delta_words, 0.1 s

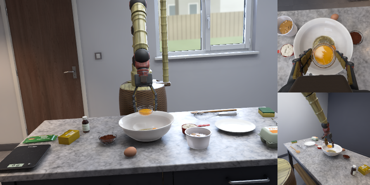R 12 362 1216, 1 93 -37, -100 0 -1, 87. Camera 1401, -1 22 98, 100 6 0

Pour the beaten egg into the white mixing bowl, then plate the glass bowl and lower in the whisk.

R right 0 tipaway 0 close 5
